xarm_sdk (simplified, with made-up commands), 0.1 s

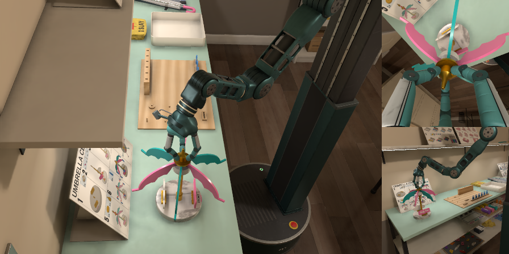R 603 214 279, 1 21 -98, -98 -20 -5, 25, tips 0 -19 153, 19 11 152, -18 11 153. Base. Camera 881 903 1183, -27 -63 -72, -94 32 7
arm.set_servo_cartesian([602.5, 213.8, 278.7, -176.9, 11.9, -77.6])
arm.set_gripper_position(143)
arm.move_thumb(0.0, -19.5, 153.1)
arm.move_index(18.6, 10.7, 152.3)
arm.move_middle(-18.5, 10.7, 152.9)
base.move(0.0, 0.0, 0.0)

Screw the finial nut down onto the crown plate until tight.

arm.set_servo_cartesian([601.9, 214.0, 278.6, -176.9, 11.9, -85.1])
arm.set_gripper_position(37)
arm.move_thumb(0.0, 4.5, 138.1)
arm.move_index(-12.4, -7.3, 130.3)
arm.move_middle(14.5, -8.3, 128.9)
